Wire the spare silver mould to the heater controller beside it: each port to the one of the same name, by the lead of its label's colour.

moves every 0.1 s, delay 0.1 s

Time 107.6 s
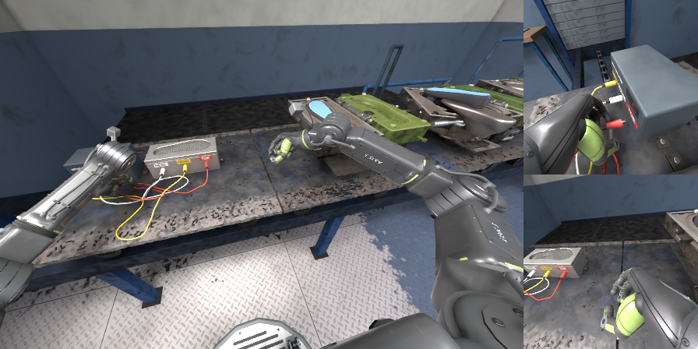C543 R506587361434574487490509599009t517530606i518565608m506543574r490540566l479540559e601570300 L376610354490588546595494532003t517466606i519442608m506455562r490457556l478458551e389577263

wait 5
L500501498
hold
hold
hold
L499501500
L498501502499500499500
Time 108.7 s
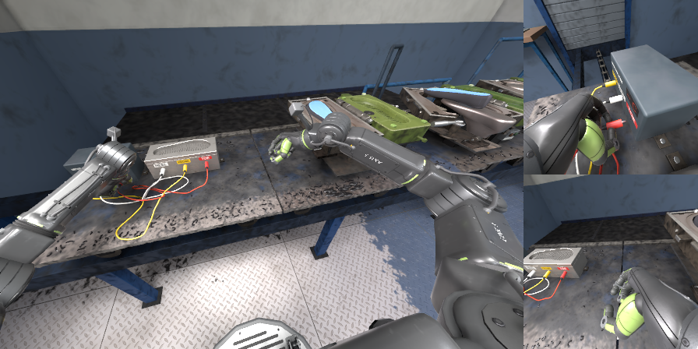C543 R506587361434574487490509599009t517530606i518565608m506543574r490540566l479540559e601570300 L377610354490588546595494532003t517466606i519442608m506455562r490457556l478458551e389577263

L498501504
L498501504
L499500503
L499499502
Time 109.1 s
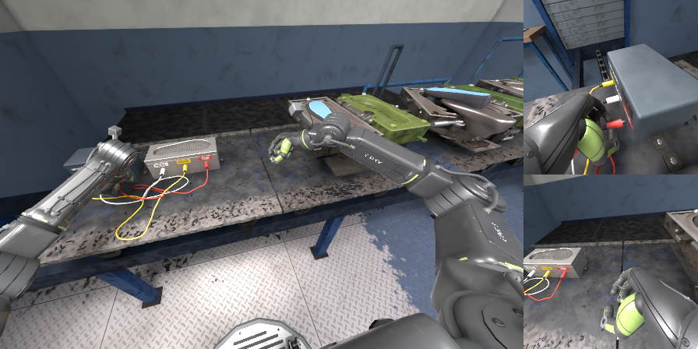C543 R506587361434574487490509599009t517530606i518565608m506543574r490540566l479540559e601570300 L376611356491589545595494532003t517466606i519442608m506455562r490457556l478458551e391576265

L499500502
L499501502
Lt500495498i501507497
Lt500494498i501508496
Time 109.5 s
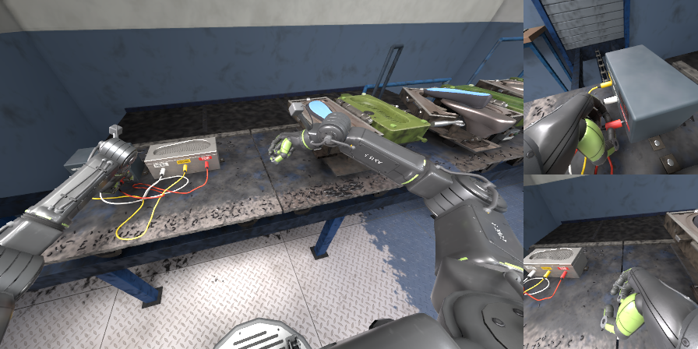C543 R506587361434574487490509599009t517530606i518565608m506543574r490540566l479540559e601570300 L376611357491589545594494532002t516466606i519442608m506455562r490457556l478458551e392576266

Lt501493497i502509495
L500500500t502492496
Lt502491496i502510494
Li502511494
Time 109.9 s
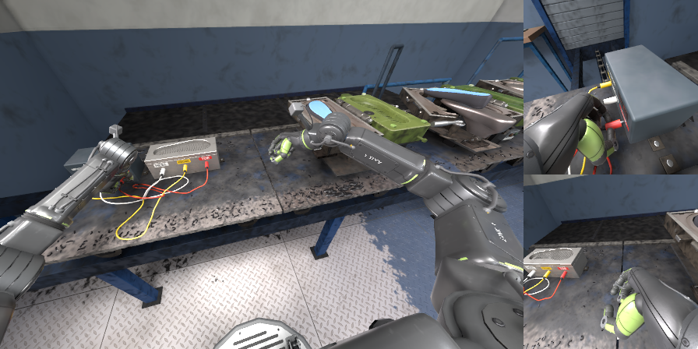C543 R506587361434574487490509599009t517530606i518565608m506543574r490540566l479540559e601570300 L375611357491589545594494532002t516466606i519443608m506455562r490457556l478458551e392576266

hold
Lt502488494i502513492m500501501
L501501500t503481488i501519486r500500501
Lt504477485i502522482
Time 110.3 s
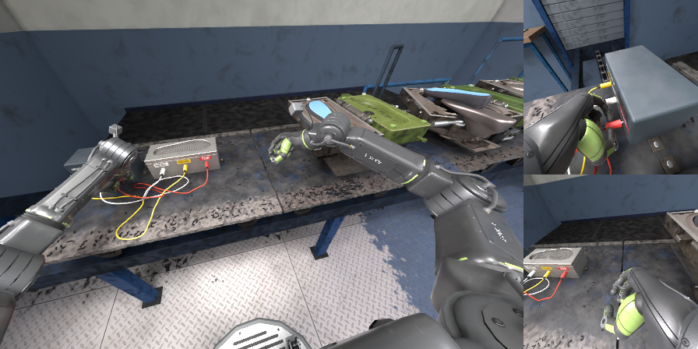C543 R506587361434574487490509599009t517530606i518565608m506543574r490540566l479540559e601570300 L375611357491589545594494532002t516465606i522443608m506455562r490457556l478458551e392576266

L500500501t505476485i504524482r500499500
L500501502t505478487i505522484
L500500503t506477485i506524481
L499500504
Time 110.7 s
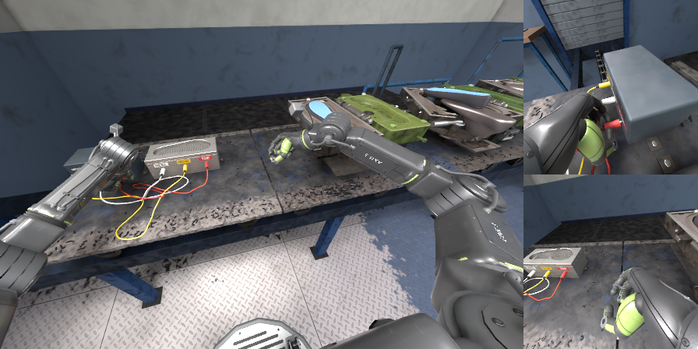C543 R506587361434574487490509599009t517530606i518565608m506543574r490540566l479540559e601570300 L376611358491589545594494532001t515465605i519443608m506455563r490457556l478458551e393576267

L499500505i506524481m500499499
L499500505
hold
L500500503
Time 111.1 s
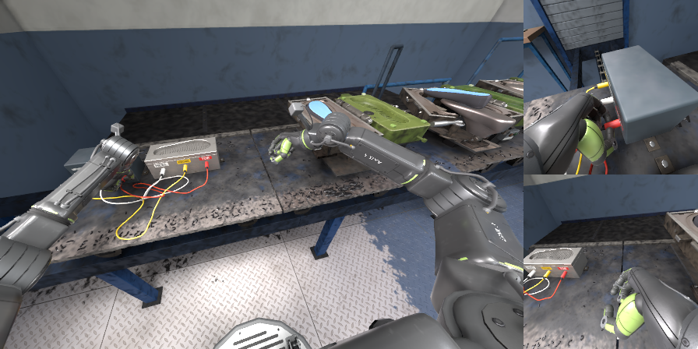C543 R506587361434574487490509599009t517530606i518565608m506543574r490540566l479540559e601570300 L375611359491589544594494532001t515464605i518443608m506455563r490457556l478458551e394575269

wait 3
L500500503
hold
L500499504
hold
hold
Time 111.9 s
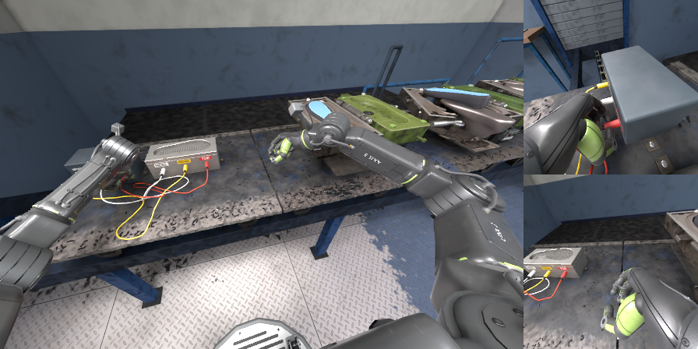C543 R506587362434574487490509599009t517530606i518565608m506543574r490540566l479540559e601570300 L375611360491589544594494532001t514464605i518442608m506455562r490457556l478458551e394575269

L500500504
R499500499 L500499505
Lt507477485i506524482
L500499504
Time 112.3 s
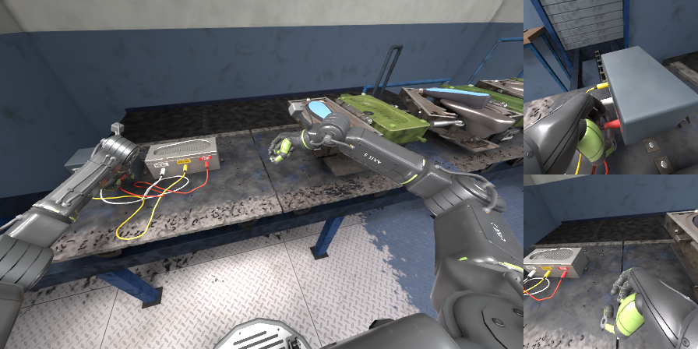C543 R506587362434574487490509599009t517530606i518565608m506543574r490540566l479540559e601570301 L375610360491589544594494533001t514464605i518442608m506455562r490457556l478458551e394575270

L499500504
L500501504
hold
L501501504
L502500505
L501500504
hold
L500500504
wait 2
L500500501
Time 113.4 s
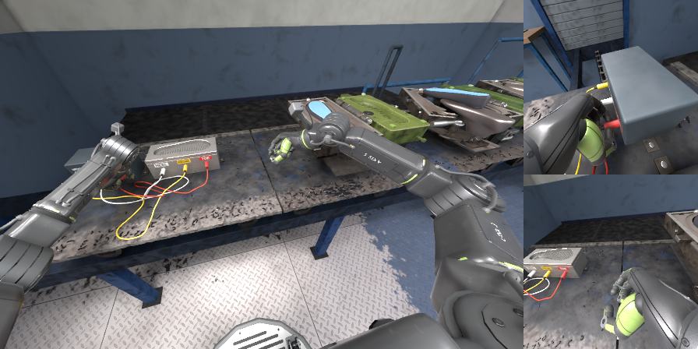C543 R506587362434574487490509599009t517530606i518565608m506543574r490540566l479540559e601570301 L375610360491589544594494533001t514464605i518442608m506455562r490457556l478458551e394575270

L500501498t505482489i504519487
L500501498t502493497i502507497
Lt500501500i500499500
Lt499504501i499497500
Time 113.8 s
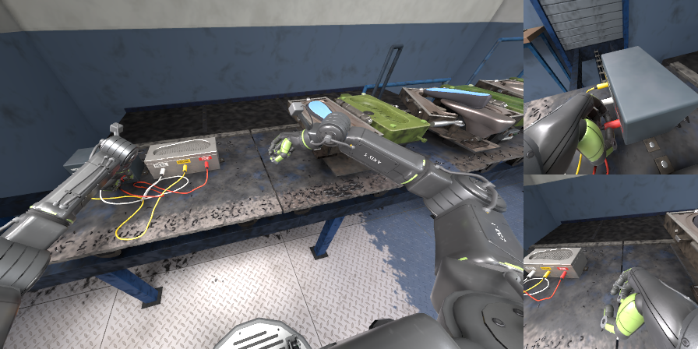C543 R506587361434574487490509599009t517530606i518565608m506543574r490540566l479540559e601570300 L375610359491589545594494532001t514464605i519442608m506455562r490457556l478458551e393575268

Lt499506501i499495500
Lt502507500i499494499m500501505r500502503l501502502
Lt503503500i499495499m500501506r500501503l501503503
Lt503501500i499498499m500500506r500502506l500501504
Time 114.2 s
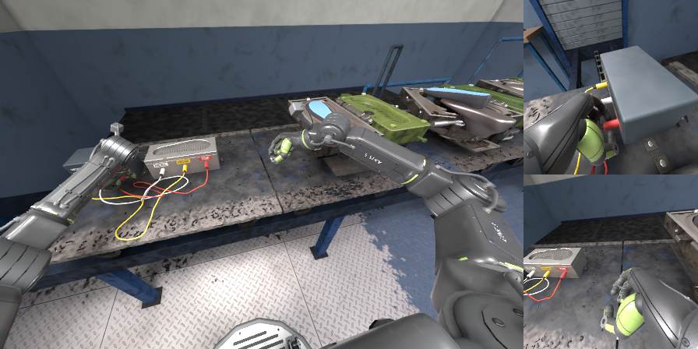C543 R506587361434574487490509599009t517530606i518565608m506543574r490540566l479540559e601570300 L375611359491589545595494532010t514471606i518436608m506455565r490458558l479459552e394575268

Lt502499501m500500506r500501504l500501503
L500501496i500501500m500501505r500500502
L500502495m500501504r500500502l500500502
L500502494m500501503r500500502l501500502
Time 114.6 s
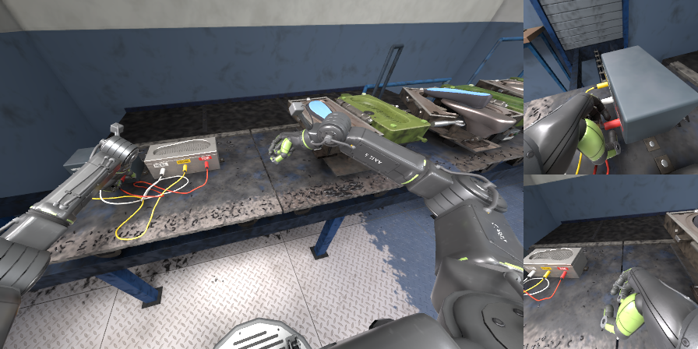C543 R506587361434574487490509599009t517530606i518565608m506543574r490540566l479540559e601570300 L375611359491589545595494532010t517471606i517435607m506456572r490459562l478461556e393576268

L501502494
Lr500500502l501500502
hold
Ll500500502
Lm500499501r500501501
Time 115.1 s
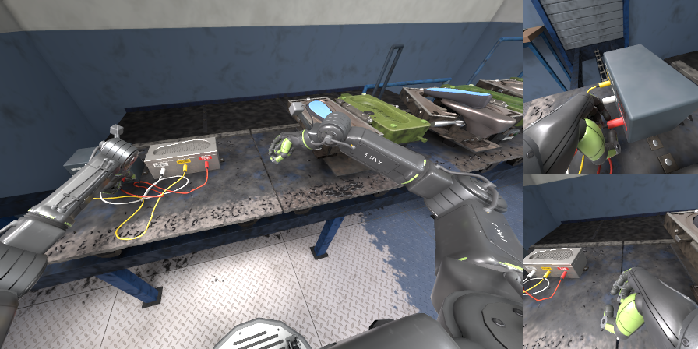C543 R506587361434574487490509599009t517530606i518565608m506543574r490540566l479540559e601570300 L376611358491589545595494532009t517470607i517435608m506457574r490459565l479461559e392576267

hold
Lm499499501
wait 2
L499500499
L498499499t500495500i500505500m500500501
hold
Li501505500
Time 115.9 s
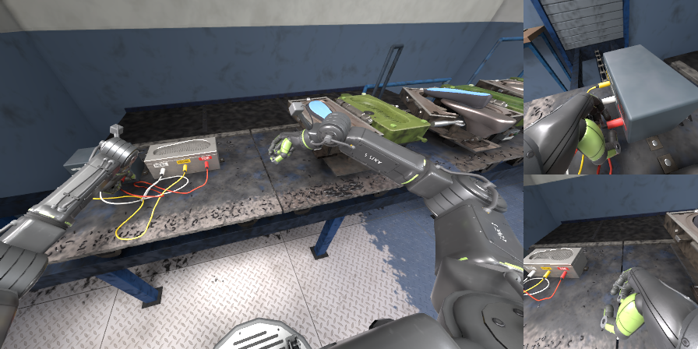C543 R506587361434574487490509599009t517530606i518565608m506543574r490540566l479540559e601570300 L375611358491589545595494532009t517470607i518436608m506456574r490460566l479461560e392576267

Lt501499500i501505500
Lt501503500i501505500
Lt501501499i500502499
Lt500496497i500504497m500500497r500500498l500500498
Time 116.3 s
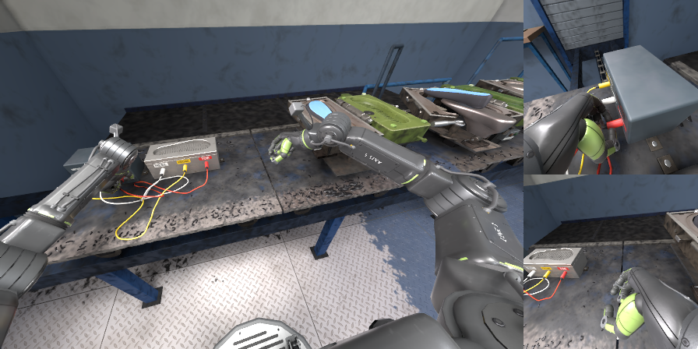C543 R506587361434574487490509599009t517530606i518565608m506543574r490540566l479540559e601570300 L375611358491589545595494532003t518467607i519441608m506457575r490460566l479461560e392576267

Lt500491495i501508494r500500497l501500497
Lt501491495i502509495m501500497
Lt501490496i502510495m501500497r500500497l501499497
L500499498m500500497r500500497
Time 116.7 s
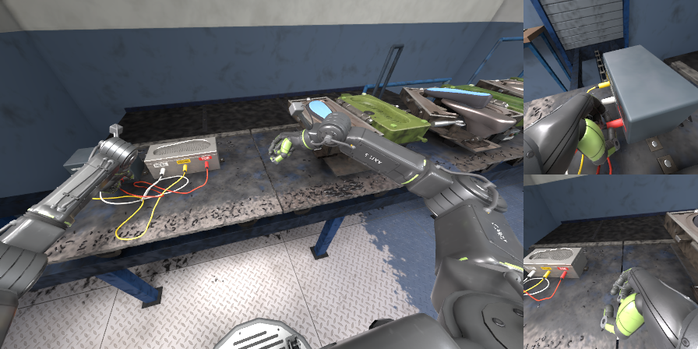C543 R506587361434574487490509599009t517530606i518565608m506543574r490540566l479540559e601570300 L375611358491589545595494532001t518466605i519442607m506456572r490460563l479461557e392576267

Lm500500497l501500498
Lm500500497r500500497l500500498
Lm500500497l500500498
hold
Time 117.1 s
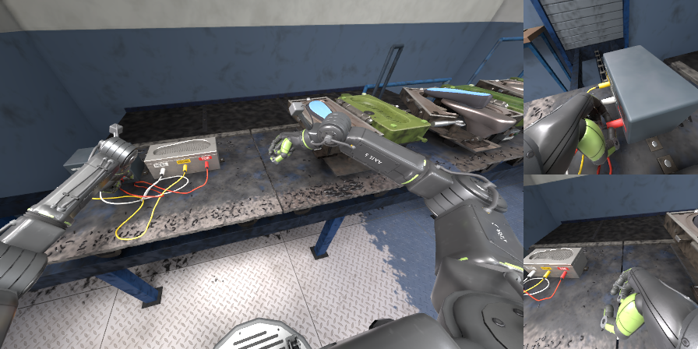C543 R506587361434574487490509599009t517530606i518565608m506543574r490540566l479540559e601570300 L375611358491589545595494532001t518466606i519442607m507456568r490460560l479460554e392576267

Lt501488493i502512493m500500497r500499498l500499498
L500500499t503480488i504519488m500499498
L500500500t503477485i505522484m500499498
L500500501t504476485i505523484m500499498r500499499l500499499
L500500503
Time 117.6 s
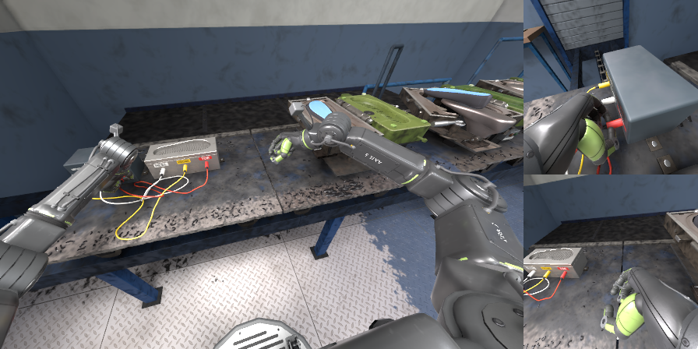C543 R506587361434574487490509599009t517530606i518565608m506543574r490540566l479540559e601570300 L375611358491589545595494532001t517465606i519443607m506456564r490459558l478459552e393576267

L500499504
L499500505r499499499
L500500506
hold
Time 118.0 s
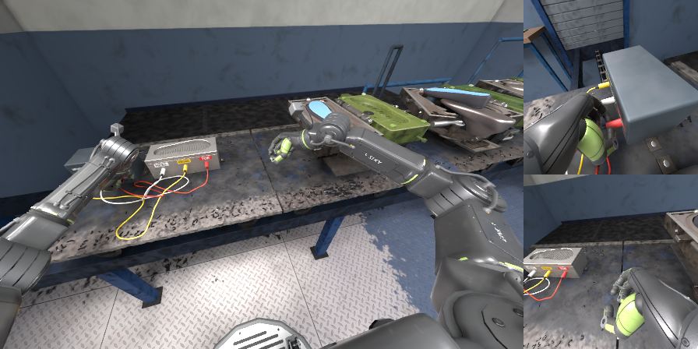C543 R506587361434574487490509599009t517530606i518565608m506543574r490540566l479540559e601570300 L375611359491589544594494532001t516464606i518442608m506455563r490458557l478458551e393576268

L500499505
hold
L500499504
hold
L500500504
hold
L501500504
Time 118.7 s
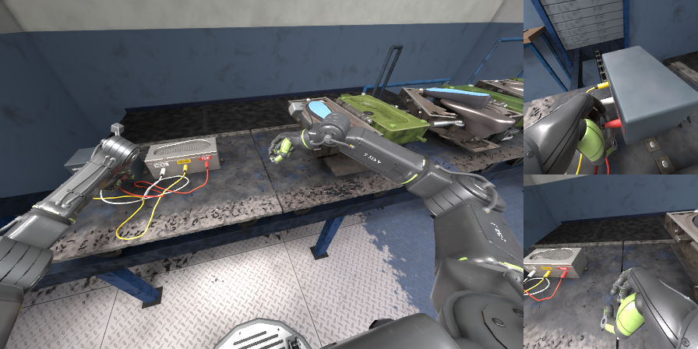C543 R506587362434574487490509599009t517530606i518565608m506543574r490540566l479540559e601570300 L375611360490589544594494533000t514464605i518442608m506455563r490458556l478458551e394576269

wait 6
L500500501
L499501497t505482489i504519488e504496505
Lt501493497i501507497
L500501498t499501500i500499500
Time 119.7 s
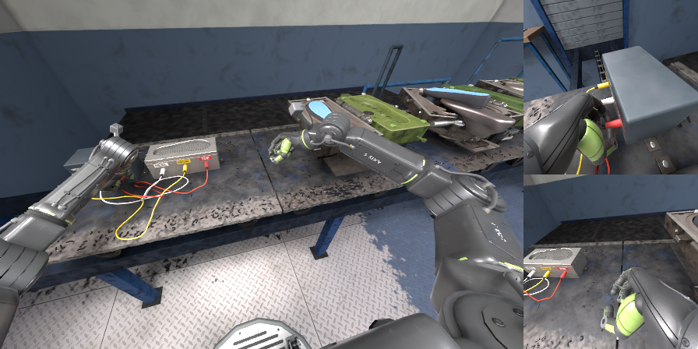C543 R506587362434574487490509599009t517530606i518565608m506543574r490540566l479540559e601570300 L375611359491589545594494532000t515464606i518442608m506455563r490458556l478458551e393575268

Lt499503500i499497500
Lt500505500i500496500
Lt501507501i499494499m500501505r500500503l500501501
Lt502504500m500501506r500501504l501502505
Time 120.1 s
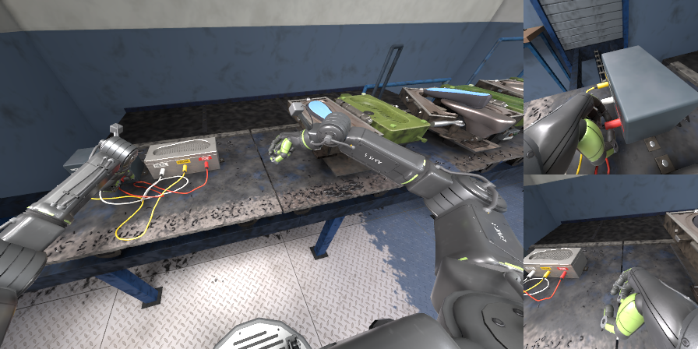C543 R506587361434574487490509599009t517530606i518565608m506543574r490540566l479540559e601570300 L375611359491589545595493532006t514468606i518438608m506455563r490458556l478458551e393575267

Lt503501501i500498500m500500506r500502507l500501504
Lt502499500m500500506l500501503
L499498496m500500505r500501505l500500502
L500494495m500501504r500500502
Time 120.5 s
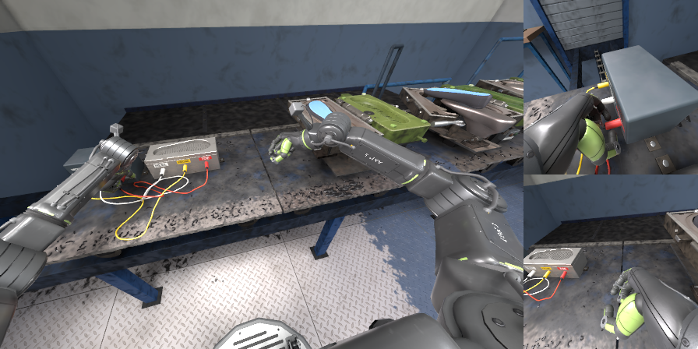C543 R506587361434574487490509599009t517530606i518565608m506543574r490540566l479540559e601570300 L375611359491589545595494532010t517471607i518435608m506456570r490460563l478460555e393575267

L500489492500501500500r500500502l501500502
L500484487500502500500
L499479480500505500500l500500502
L498476475500509500500l500500502
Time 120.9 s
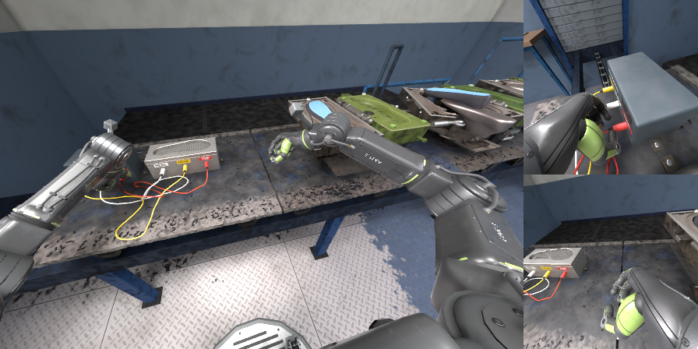C543 R506587361434574487490509599009t517530606i518565608m506543574r490540566l479540559e601570300 L375605355492589545595494530009t517470606i518435608m506457574r490460566l478460558e390574265

L497475469500513500500
L496475466500515499500
L496476467500515499500e480490472
L496480472500513500500
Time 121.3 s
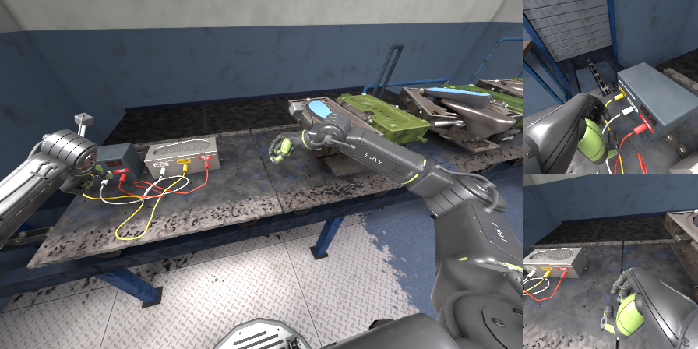C543 R506587361434574487490509599009t517530606i518565608m506543574r490540566l479540559e601570300 L375595344499589546599494514009t517470606i518435608m506457574r490460566l478460559e379572252

L497486479500510500500
L498492487500506499500
L499497493500503499500
hold
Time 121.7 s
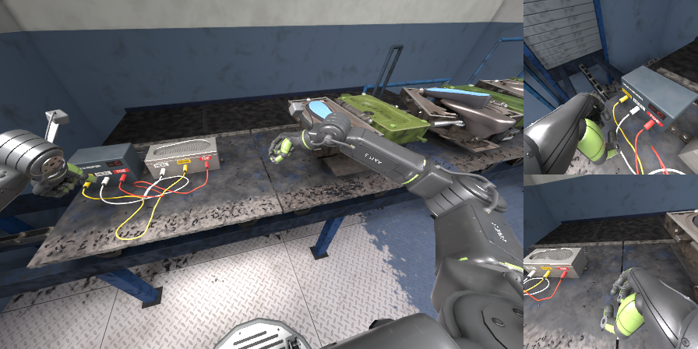C543 R506587361434574487490509599009t517530606i518565608m506543574r490540566l479540559e601570300 L374588335506589545600494498009t517470606i518435608m506457574r490460566l478460559e373569241

L499501498500500500500
L499500499
hold
hold
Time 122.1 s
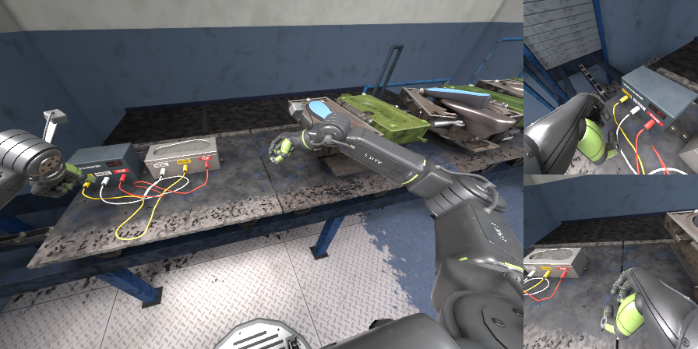C543 R506587361434574487490509599009t517530606i518565608m506543574r490540566l479540559e601570300 L374588334507589545600494498009t517470606i518435608m506457574r490460566l478460559e372569240

hold
hold
hold
hold
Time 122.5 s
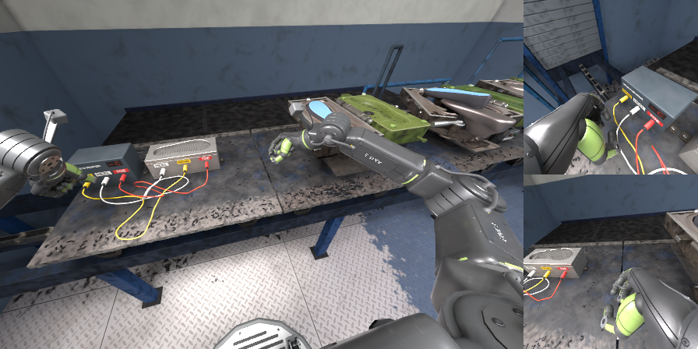C543 R506587361434574487490509599009t517530606i518565608m506543574r490540566l479540559e601570300 L374588334507589545600494498009t517470606i518435608m506457574r490460566l478460559e372569240

done
